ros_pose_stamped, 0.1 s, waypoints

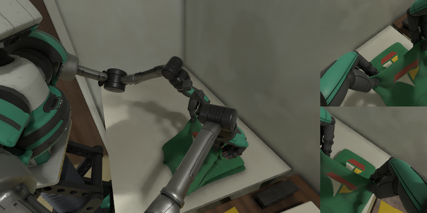R 565 -163 950, -18 16 -97, 97 16 -16, 1, tips 17 36 125, 22 52 126, 4 51 125, -13 47 122, -28 49 109. L 549 -16 950, -16 -18 -97, -99 6 15, 3, tips 11 -36 125, 22 -52 126, 3 -55 126, -13 -49 122, -27 -49 109. Base. Camera 330 -482 1419, 14 78 -62, 97 -24 -8
right_pose: {position: {x: 0.5648, y: -0.1629, z: 0.9501}, orientation: {x: -0.646, y: -0.754, z: 0.000, w: 0.120}}
right_gripper: {position: 0.0009}
right_thumb: {thumb_x: 0.0174, thumb_y: 0.0355, thumb_z: 0.1250}
right_index: {index_x: 0.0216, index_y: 0.0517, index_z: 0.1261}
right_middle: {middle_x: 0.0043, middle_y: 0.0512, middle_z: 0.1251}
right_ring: {ring_x: -0.0125, ring_y: 0.0472, ring_z: 0.1220}
right_little: {little_x: -0.0276, little_y: 0.0493, little_z: 0.1092}
left_pose: {position: {x: 0.5493, y: -0.0156, z: 0.9501}, orientation: {x: 0.687, y: -0.717, z: 0.008, w: 0.120}}
left_gripper: {position: 0.0028}
left_thumb: {thumb_x: 0.0107, thumb_y: -0.0359, thumb_z: 0.1246}
left_index: {index_x: 0.0220, index_y: -0.0523, index_z: 0.1263}
left_middle: {middle_x: 0.0026, middle_y: -0.0552, middle_z: 0.1261}
left_ring: {ring_x: -0.0132, ring_y: -0.0487, ring_z: 0.1220}
left_little: {little_x: -0.0272, little_y: -0.0485, little_z: 0.1090}
base: {forward: 0.0000, left: 0.0000, turn_left: 0.000}

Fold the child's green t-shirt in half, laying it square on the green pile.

right_pose: {position: {x: 0.5756, y: -0.1618, z: 0.9511}, orientation: {x: -0.643, y: -0.757, z: -0.001, w: 0.118}}
right_gripper: {position: 0.0000}
right_thumb: {thumb_x: 0.0198, thumb_y: 0.0752, thumb_z: 0.1035}
right_index: {index_x: 0.0183, index_y: 0.0271, index_z: 0.1136}
right_middle: {middle_x: 0.0049, middle_y: 0.0411, middle_z: 0.1198}
right_ring: {ring_x: -0.0125, ring_y: 0.0470, ring_z: 0.1219}
right_little: {little_x: -0.0277, little_y: 0.0500, little_z: 0.1092}
left_pose: {position: {x: 0.5609, y: -0.0145, z: 0.9509}, orientation: {x: 0.687, y: -0.717, z: 0.009, w: 0.118}}
left_gripper: {position: 0.0000}
left_thumb: {thumb_x: 0.0206, thumb_y: -0.0762, thumb_z: 0.1038}
left_index: {index_x: 0.0192, index_y: -0.0288, index_z: 0.1153}
left_middle: {middle_x: 0.0046, middle_y: -0.0425, middle_z: 0.1203}
left_ring: {ring_x: -0.0126, ring_y: -0.0484, ring_z: 0.1220}
left_little: {little_x: -0.0275, little_y: -0.0493, little_z: 0.1090}
base: {forward: -0.0001, left: -0.0006, turn_left: 0.000}
